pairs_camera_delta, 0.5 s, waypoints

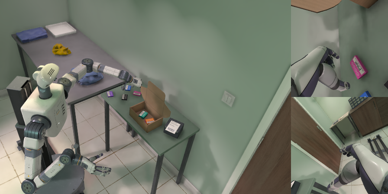R -241 388 1505, 81 -3 59, 49 60 -63, 96, tips 15 -12 123, 21 106 124, 4 106 125, -13 107 122, -28 104 102. L -66 -83 2223, 7 28 96, -97 -22 13, 55, tips 15 1 124, 15 -94 126, 6 -44 74, -10 -40 66, -21 -39 59. Base. Camera 2242, 9 -76 -64

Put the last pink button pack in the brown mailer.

R: position x=-1 y=+0 z=+0 rotation rx=+0.0 ry=+0.0 rz=+0.0 | L: position x=-7 y=+47 z=+39 rotation rx=+0.2 ry=-0.2 rz=-0.4 thumb thumb_x=+0 thumb_y=+0 thumb_z=+0 index index_x=+0 index_y=+0 index_z=+0 middle middle_x=+0 middle_y=+0 middle_z=+0 ring ring_x=+0 ring_y=+0 ring_z=+0 little little_x=+0 little_y=+0 little_z=+0
